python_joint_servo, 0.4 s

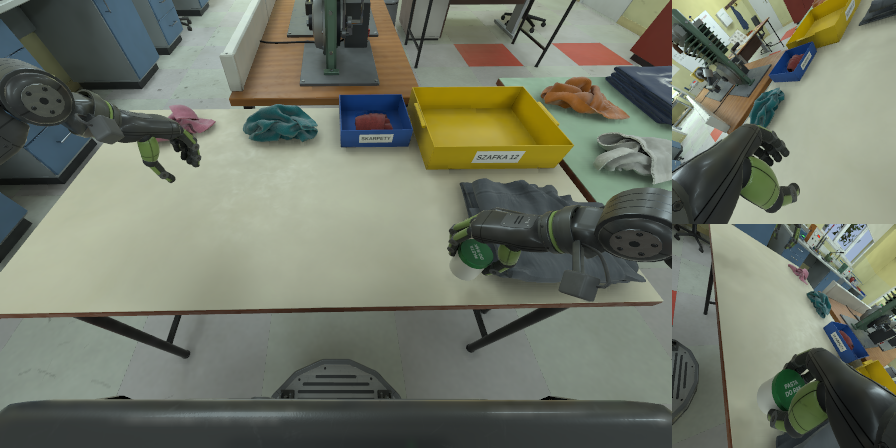R joints 96 92 -104 138 84 -47 -1, 325 -251 85, 0 0 -100, 68 73 0, 46, tips 15 18 124, 21 79 126, 3 79 125, -13 73 122, -27 75 109. L joints 73 71 -63 103 87 -65 -1, 496 313 153, 0 1 -100, -85 53 1, 40, tips 15 -20 124, 21 -74 125, 4 -74 125, -13 -75 122, -27 -77 109. Torso joints 337. Base. Head 0 54. Camera 94 0 516, 59 0 -81, 0 -100 0
right.servo_j([1.669, 1.602, -1.819, 2.411, 1.466, -0.823, -0.014])
right.gripper.move(0.046)
right.move_thumb(0.015, 0.018, 0.124)
right.move_index(0.021, 0.079, 0.126)
right.move_middle(0.003, 0.079, 0.125)
right.move_ring(-0.013, 0.073, 0.122)
right.move_little(-0.027, 0.075, 0.109)
left.servo_j([1.275, 1.231, -1.096, 1.806, 1.525, -1.141, -0.015])
left.gripper.move(0.040)
left.move_thumb(0.015, -0.020, 0.124)
left.move_index(0.021, -0.074, 0.125)
left.move_middle(0.004, -0.074, 0.125)
left.move_ring(-0.013, -0.075, 0.122)
left.move_little(-0.027, -0.077, 0.109)
torso.move(0.337)
base.move(0.000, 0.000, 0.000)
head.move(0.001, 0.943)

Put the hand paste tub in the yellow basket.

right.servo_j([1.720, 1.530, -1.741, 2.336, 1.512, -0.900, 0.079])
right.gripper.move(0.031)
right.move_thumb(0.017, 0.036, 0.121)
right.move_index(0.020, 0.066, 0.124)
right.move_middle(0.004, 0.074, 0.125)
right.move_ring(-0.013, 0.074, 0.122)
